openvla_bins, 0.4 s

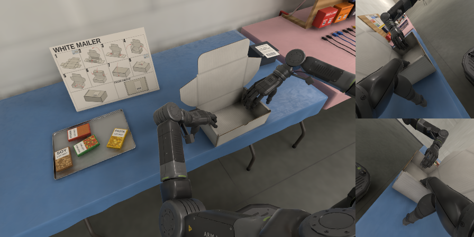R 360 -60 868, -9 69 72, -89 27 -37, 95, tips 15 -10 124, 20 96 126, 4 104 126, -12 105 121, -30 106 100. L 103 55 794, 20 55 81, -86 50 -12, 96, tips 15 11 123, 21 -104 125, 4 -104 125, -12 -105 121, -28 -103 103. Base. Camera 1454, -6 -63 -77

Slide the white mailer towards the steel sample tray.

128 128 128 128 128 128 248 128 128 128 128 127 128 128 128 128 128 128 128 129 126 130 128 128 128 128 128 128 254 128 128 128 128 128 128 128 128 128 128 128 128 128 128 128 136 139 128
